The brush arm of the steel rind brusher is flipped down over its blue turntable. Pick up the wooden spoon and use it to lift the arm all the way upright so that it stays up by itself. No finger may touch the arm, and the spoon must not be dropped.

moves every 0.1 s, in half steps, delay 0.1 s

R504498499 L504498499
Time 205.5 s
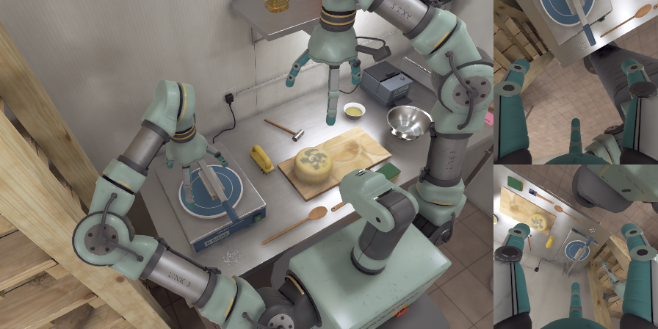C550 R534610391500600500412500452142t500418647i571541647m429541647e589590370 L457661379500600500588500548142t500582647i571459647m429459647e428630321

hold
hold
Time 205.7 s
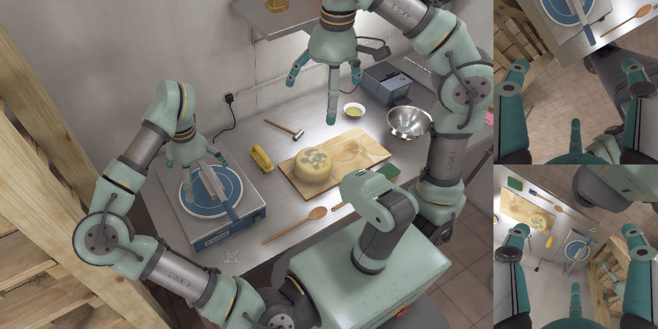C550 R534610392500600500412500452142t500418647i571541647m429541647e589590370 L457661379500600500588500548142t500582647i571459647m429459647e428630321

hold
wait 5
R504502499t500501500i499500500m501500500
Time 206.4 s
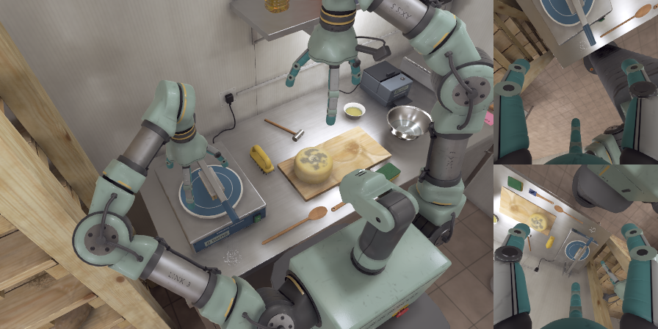C550 R534610392500600500412500452142t500418647i571541647m429541647e589590370 L457661379500600500588500548142t500582647i571459647m429459647e428630321

R506514503500496498500t500509500i492496500m508496500e507506530
R507528509501490496500t500512500i490494500m510494500e516512551
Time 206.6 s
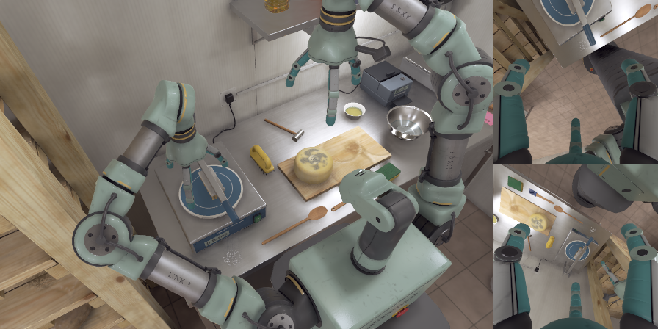C550 R534611392500600500412500452142t500419647i570540647m430540647e589590370 L457661379500600500588500548142t500582647i571459647m429459647e428630321

R507550517499484494500t500511500i491494500m509494500e521518568
R506568523499480492500t500507499i491495499m509495499
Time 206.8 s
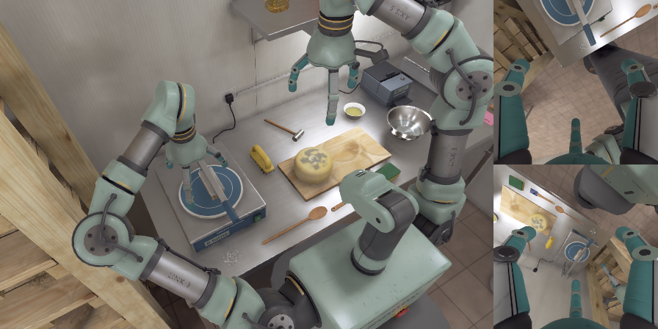C550 R534614392502600500414502449127t500429647i562536647m438536647e590591374 L457661378500600500588500548142t500582647i571459647m429459647e428630321

R506586527497478491500t500506500i491495500m509495500
R506596527498476489500t500505500i491495500m509495500
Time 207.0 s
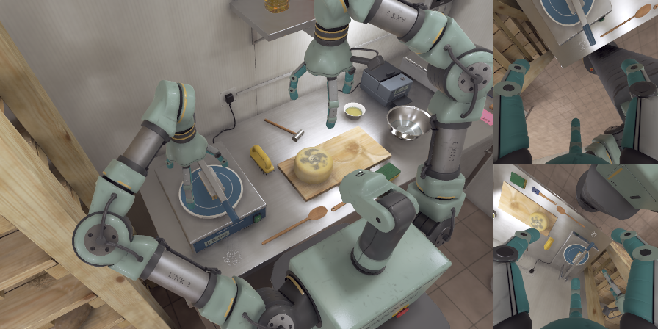C550 R534620395505600500418504443116t500433647i556533647m444533647e593593380 L457661379500600500588500548142t500582647i571459647m429459647e428630321

R506602525497476491500t500506500i490494500m510494500
R504604525499478492500t500507500i490494500m510494500
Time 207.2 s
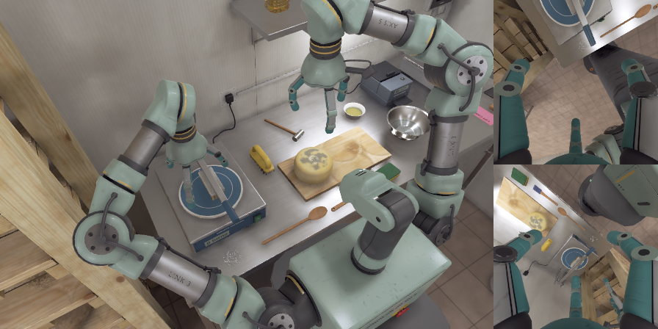C550 R535630398508600500422506437106t500436647i551530647m449530647e595596387 L457661379500600500588500548142t500582647i571459647m429459647e428630321

R504604523497480493500t500508500i490494500m510494500
R505606521497480493500t500508500i490494497m510494497
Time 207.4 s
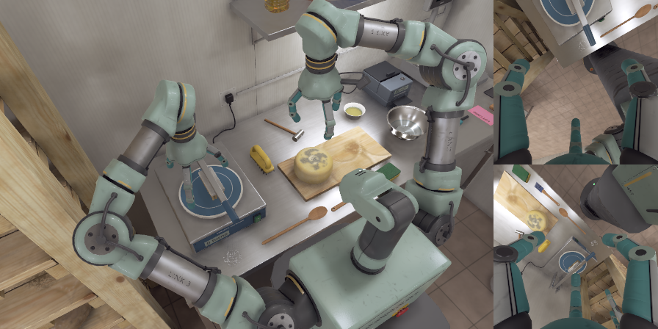C550 R535639400511599500427508432093t500441647i545526647m455526647e596599394 L457661379500600500588500548142t500582647i571459647m429459647e428630321

R503608521497482495500t500508500i490494493m510494493
R503608521499484496500t500508500i490494489m510494489
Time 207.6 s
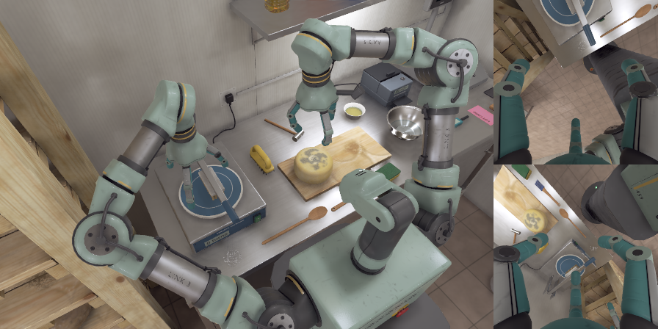C550 R535649402513599500432508427079t500446647i538522645m462522645e597603400 L457661379500600500588500548142t500582647i571459647m429459647e428630321

R503608519498486498500t500509499i489494489m511494489
R501608516498486498500t500512494i490494493m510494493
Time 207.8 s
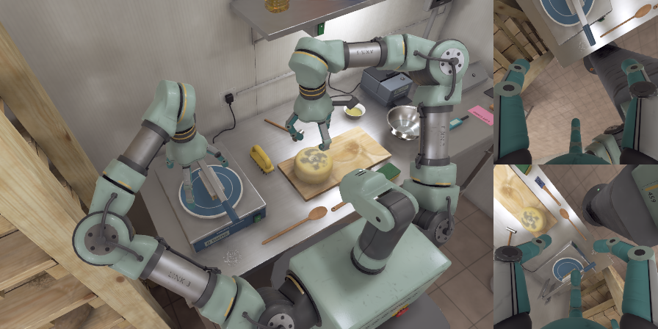C550 R535659404514599500435509424065t500451647i531518638m469518638e597607406 L457661379500600500588500548142t500582647i571459647m429459647e428630321

R502608514498486498500t500512490i497498497m503498497
R502610514498488498500t500512488i498499499m502499499
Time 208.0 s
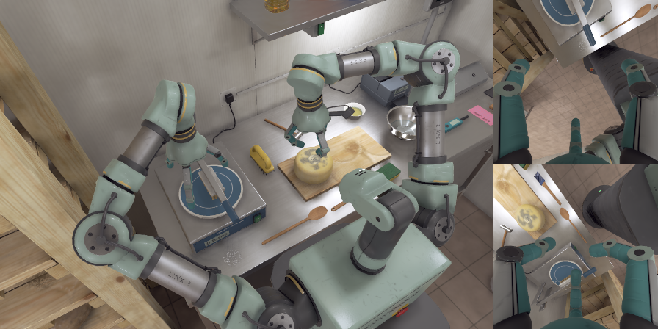C550 R535670406515599500439509421050t500460643i525515634m475515634e597611412 L457661379500600500588500548142t500582647i571459647m429459647e428630321

R502610512498490500500t500511491i498499499m502499499
R502610514500490502500t500508496
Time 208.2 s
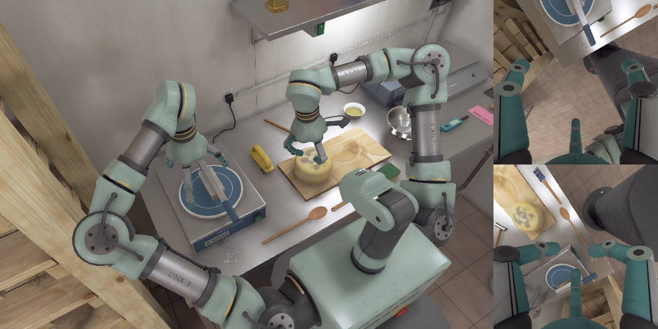C550 R535680407516599500442509419044t500468635i525514633m475514633e595616417 L457661379500600500588500548142t500582647i571459647m429459647e428630321

R502608512500492502500t500501503i494496497m506496497
R500608510500492502500t500493504i499499500m501499500e485556542
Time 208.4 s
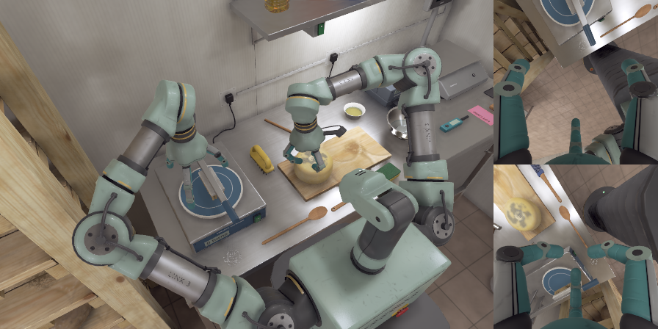C550 R535690409515599500445509417039t500472633i523513632m477513632e595621421 L457661379500600500588500548142t500582647i571459647m429459647e428630321

R501610508499494504500t500499499e483560540
R501610508499494504500t500505496i501501501m499501501e484562538
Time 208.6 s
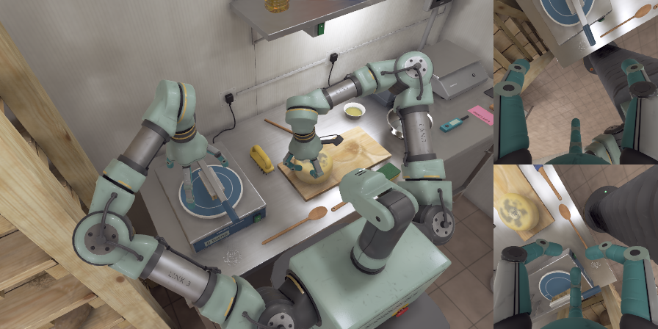C550 R534700410515599500446508416038t500468636i521512632m479512632e593627425 L457661379500600500588500548142t500582647i571459647m429459647e428630321

R501610508499494506500t500513494i492496496m508496496
R501610508t500503499i500501500m500501500
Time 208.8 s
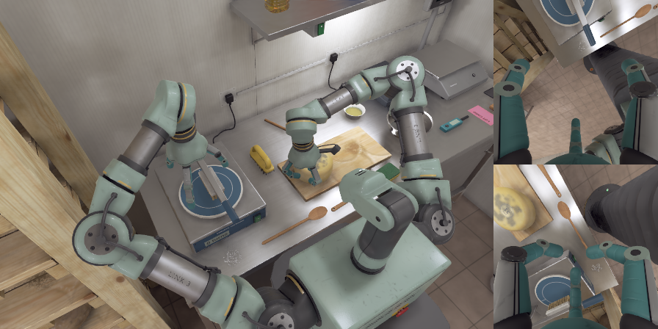C550 R534711411514599500448507415036t500473633i522512632m478512632e592632429 L457661379500600500588500548142t500582647i571459647m429459647e428630321

R501610506499498506500i502501501m498501501
R501610506499498506500
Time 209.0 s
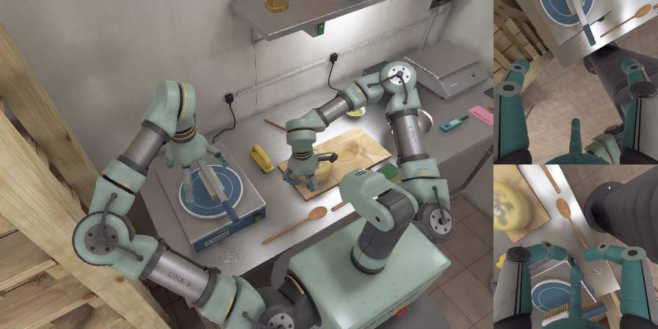C550 R534721412512599500449506414030t500476632i519511631m481511631e591638432 L457661379500600500588500548142t500582647i571459647m429459647e428630321

R499608504499498508500
R499610504501498508500
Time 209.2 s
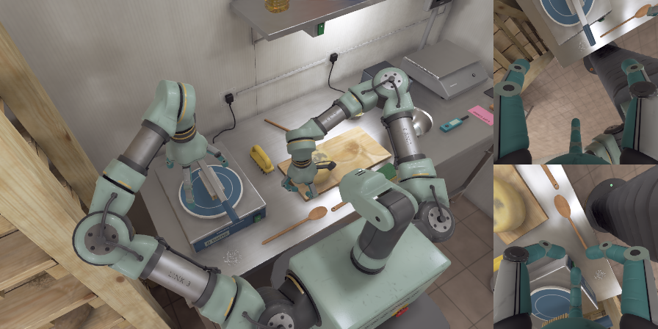C550 R534731413511599499449505414035t500474633i522513632m478513632e589645435 L457661379500600500588500548142t500582647i571459647m429459647e428630321

R500610502500500510500
R500610502500502510500e491580519
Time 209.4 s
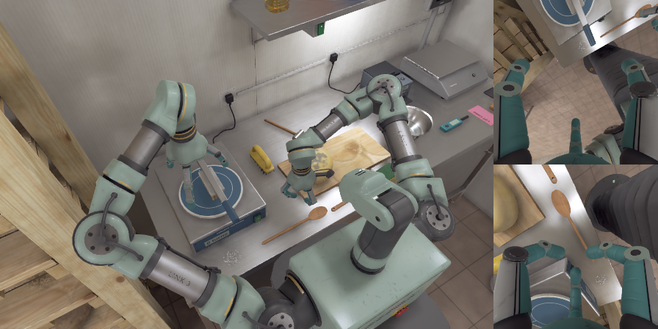C550 R533741413508600499450504414036t500474633i522513632m478513632e588652437 L457661379500600500588500548142t500582647i571459647m429459647e428630321

R502610500500502510500
R500608500502502511500
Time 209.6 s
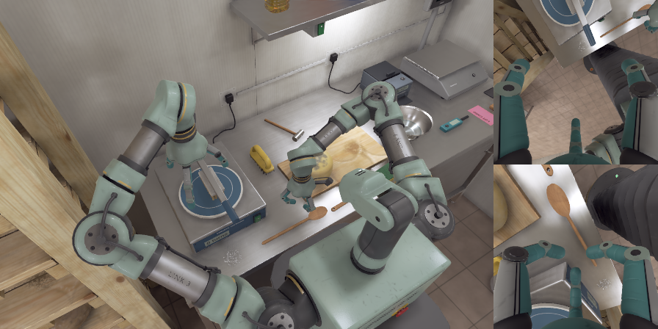C550 R533752413505600499449502414036t500474633i522513632m478513632e588660439 L457661379500600500588500548142t500582647i571459647m429459647e428630321

R500602500503502509500
R500594500501502506500
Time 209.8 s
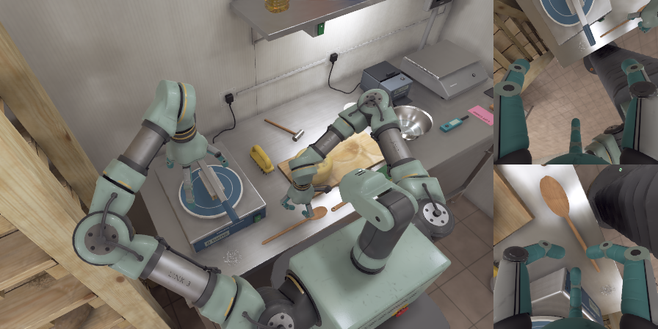C550 R533762414502600500448501414036t500474633i522513632m478513632e587667441 L457661379500600500588500548142t500582647i571459647m429459647e428630321

R500576498
R500556498
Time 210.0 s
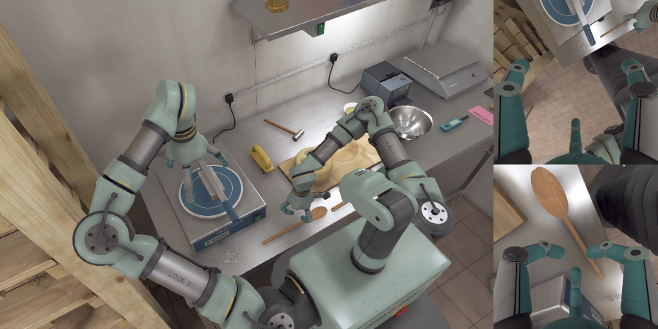C550 R533770414501600500448500415036t500474633i522513632m478513632e587675441 L457661379500600500588500548142t500582647i571459647m429459647e428630321

R500530498
hold
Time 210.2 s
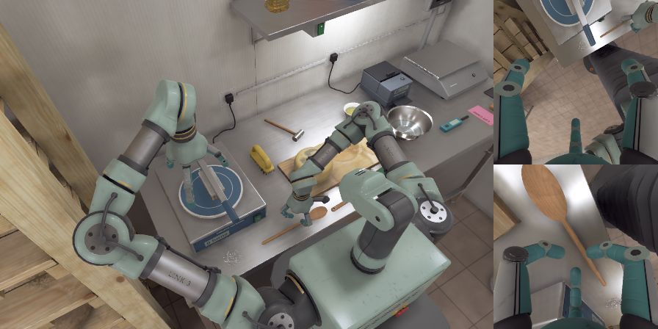C550 R532775414500600500448500415036t500474633i522513632m478513632e586679441 L457661379500600500588500548142t500582647i571459647m429459647e428630321

hold
hold
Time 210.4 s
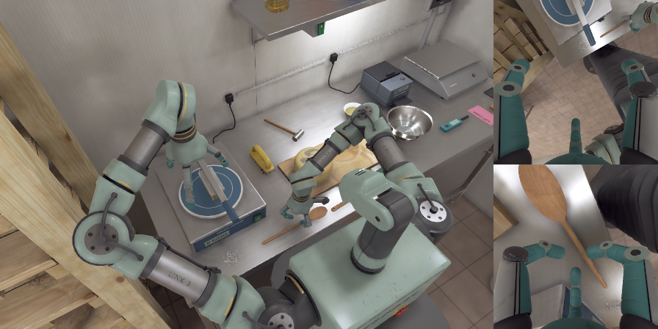C550 R532776414500600500448500415036t500474633i522513632m478513632e586681441 L457661379500600500588500548142t500582647i571459647m429459647e428630321

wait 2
R503496496
R505496497
Re498496500
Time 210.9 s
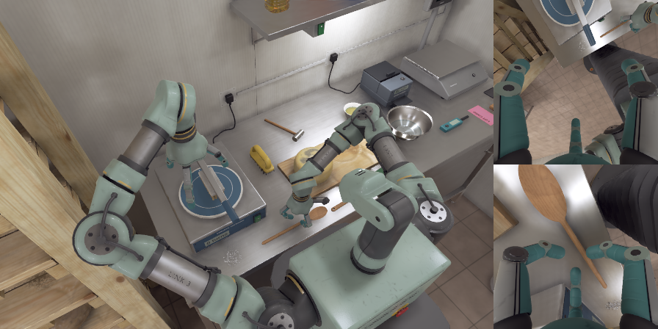C550 R532776414500600500448500415036t500474633i522513632m478513632e586681441 L457661379500600500588500548142t500582647i571459647m429459647e428630321

hold
hold
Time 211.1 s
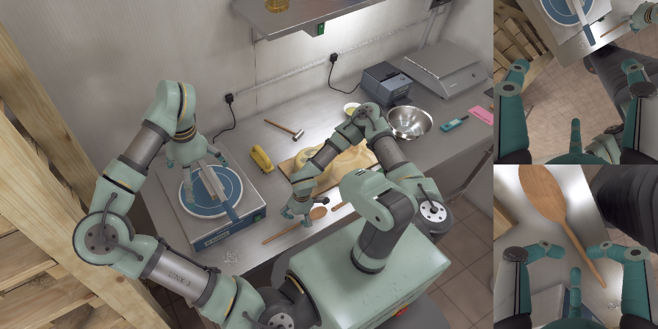C550 R533776413500600500448500415036t500474633i522513632m478513632e586681441 L457661379500600500588500548142t500582647i571459647m429459647e428630321

hold
hold
R498506498t500501500i499500500m501500500
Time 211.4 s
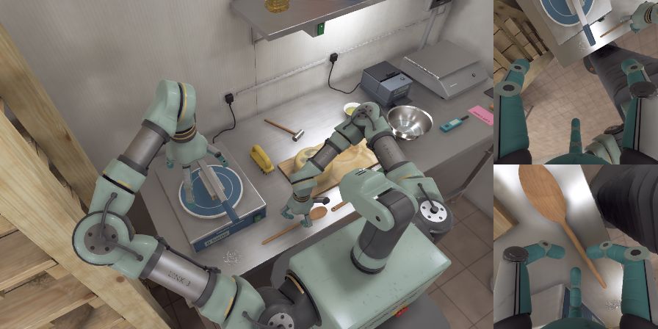C550 R533776413500600500448500415036t500474633i522513632m478513632e586680441 L457661379500600500588500548142t500582647i571459647m429459647e428630321

R496516499
R496532499
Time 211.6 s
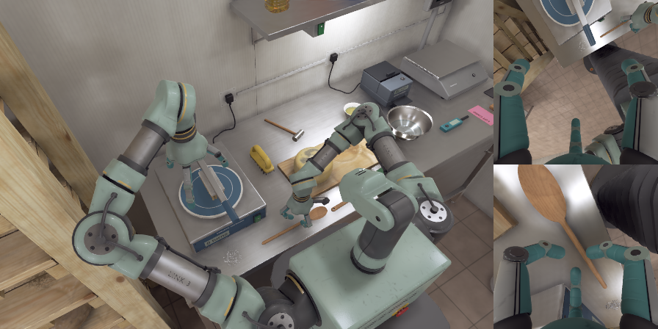C550 R532777413500600500448500415035t500474633i522513632m478513632e585680441 L457661379500600500588500548142t500582647i571459647m429459647e428630321

R498540500
R498542498
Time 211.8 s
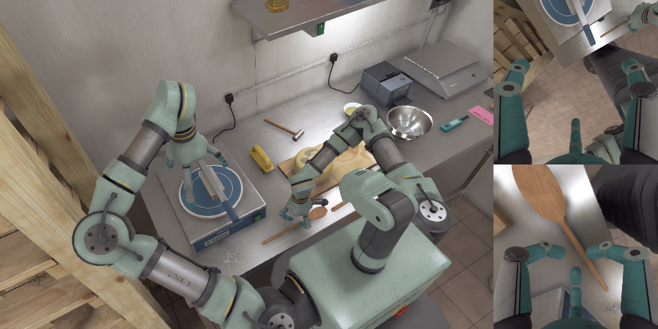C550 R532780414500600500448500415034t500475633i521513632m479513632e585683441 L457661379500600500588500548142t500582647i571459647m429459647e428630321

R500536498502500502500
R500528498
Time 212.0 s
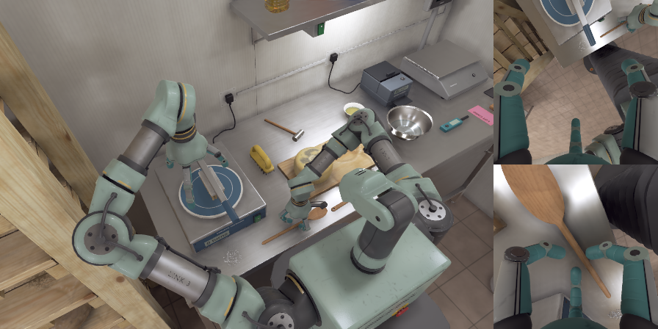C550 R532784414500600500448500415034t500475633i521513632m479513632e584686441 L457661379500600500588500548142t500582647i571459647m429459647e428630321

R502522498e492516497
R502516498
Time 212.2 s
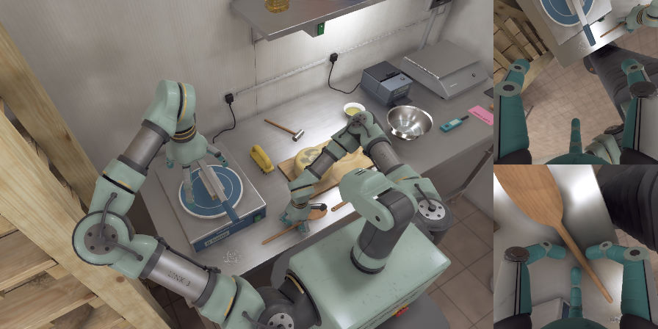C550 R531787414500600500448500415034t500475633i521513632m479513632e584688441 L457661379500600500588500548142t500582647i571459647m429459647e428630321

R502512498
R502508498
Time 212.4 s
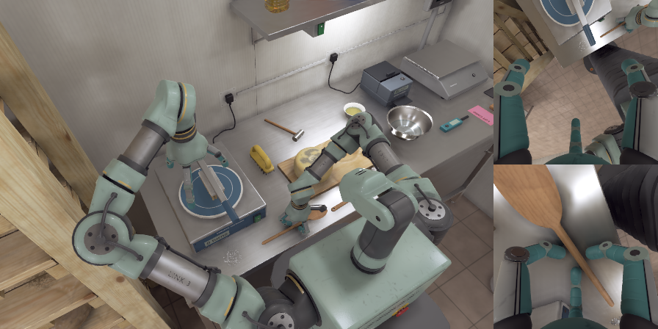C550 R531788414499600500448500415034t500475633i521513632m479513632e583689440 L458661379500600500588500548142t500582647i571459647m429459647e428630321

hold
Ri501500501m499500501
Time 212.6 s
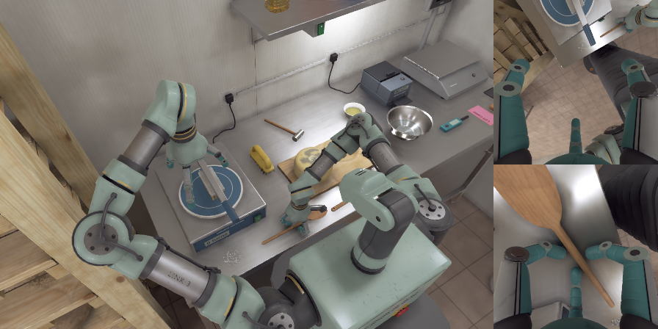C550 R531789414499600500448500415034t500475632i521512632m479513632e583690440 L458661378500600500588500548142t500582647i571459647m429459647e428630321

Rt500504501i497498501m503498501
hold
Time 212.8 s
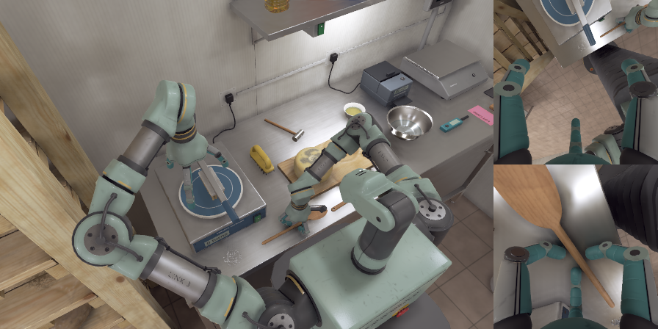C550 R531789414499600500448500415034t500475632i521512632m479512632e583690440 L458661378500600500588500548142t500582647i571459647m429459647e428630321

Rt500504501i497498501m504498501
Rt500503501i496498501m504498501
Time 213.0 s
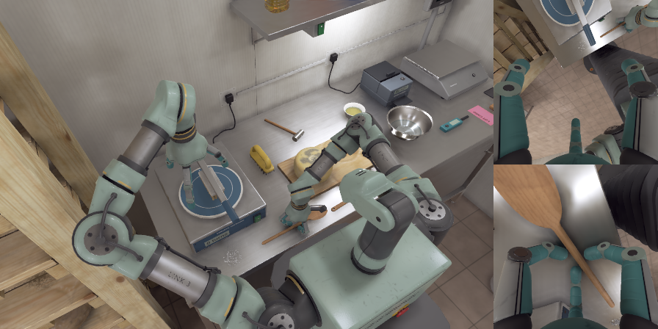C550 R531788414499600500448500415027t500479632i519511632m481511632e583690440 L457661379500600500588500548142t500582647i571459647m429459647e428630321

Rt500503501m504498501
Rt500503500i496498500m504497500
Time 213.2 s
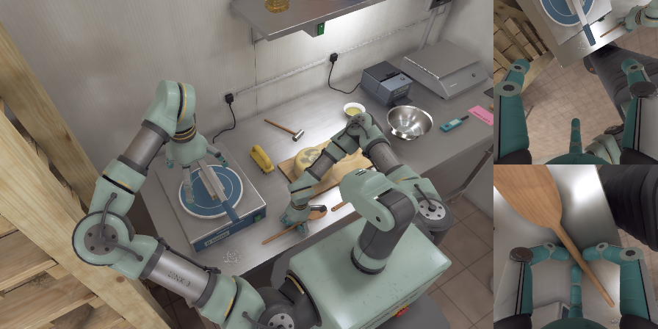C550 R531788414499600501448500415023t500481632i517510632m484510632e583690440 L457661379500600500588500548142t500582647i571459647m429459647e428630321

Rt500503500i496498500m504497500
Rt500503500m504498500
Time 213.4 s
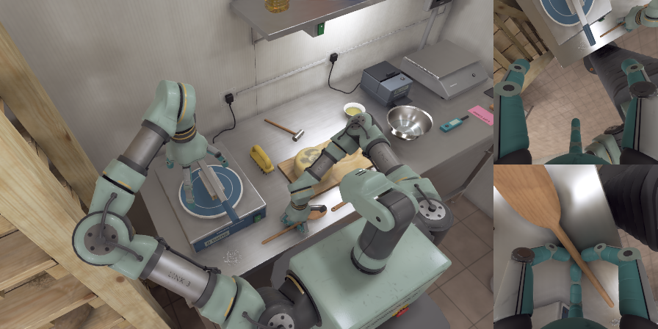C550 R531789414499600500448500415018t500483632i515509632m486508632e583690440 L457661379500600500588500548142t500582647i571459647m429459647e428630321

Rt500503501i501501501m504498501
Rt500499500i500500501m500501500
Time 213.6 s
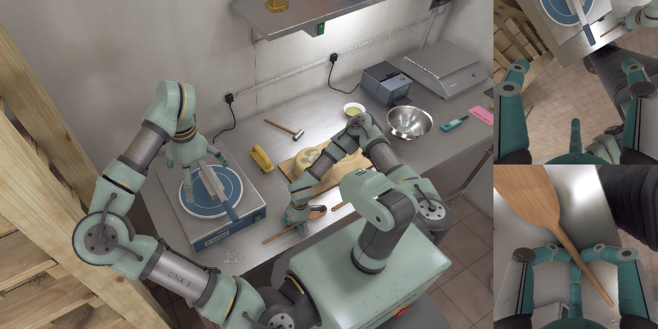C550 R531789414499600500448500415016t500484632i514508632m487507632e583690440 L457661379500600500588500548142t500582647i571459647m429459647e428630321

Rt500504497i492496495m507496495
Rt500509493i485491489m514492488
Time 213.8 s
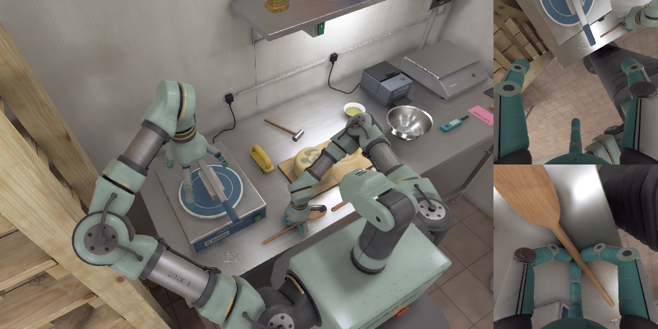C550 R531789414499600500448500415015t500485632i515508632m488507632e583690440 L457661379500600500588500548142t500582647i571459647m429459647e428630321

Rt500513491i481489484m518490484
Ri482489486m515494488
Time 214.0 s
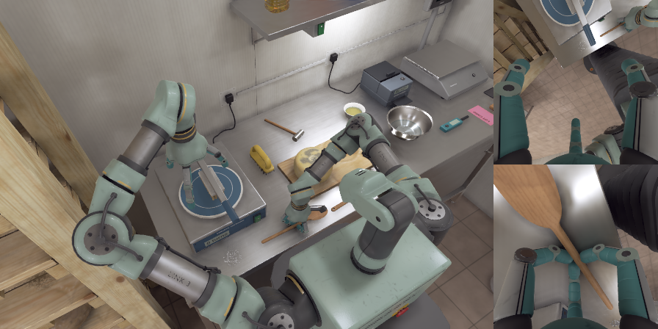C550 R531789413499600500448500415010t500487630i513508630m490503629e583690440 L457661379500600500588500548142t500582647i571459647m429459647e428630321

Rt500509495i481488486m514498492
Rt500509496
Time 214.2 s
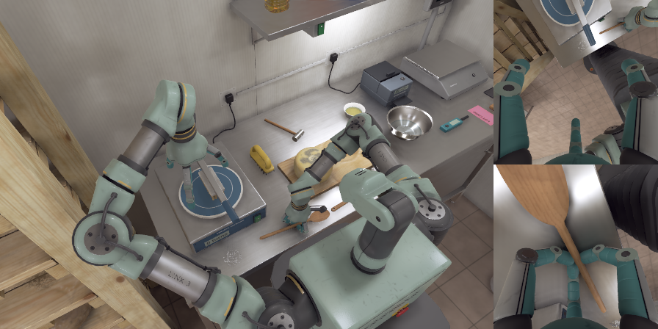C550 R532789413499600500448500415006t500490628i512508630m492500627e583690440 L457661379500600500588500548142t500582647i571459647m429459647e428630321

hold
Rm515499491
